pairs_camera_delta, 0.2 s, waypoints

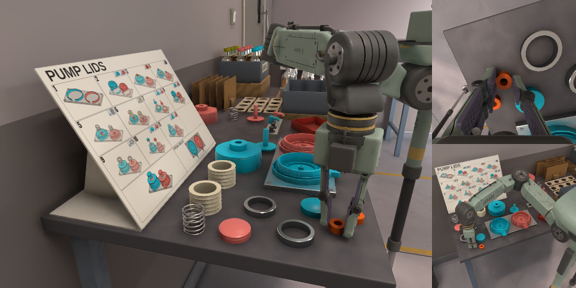R 195 116 492, 3 94 35, -85 -16 51, 25. Base. Camera 315, -2 -94 -35

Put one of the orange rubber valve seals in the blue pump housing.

position x=-1 y=-29 z=+0 rotation rx=-0.1 ry=+0.0 rz=+0.3 grip=-1 | base forward=+0 left=+0 turn_left=+0.0
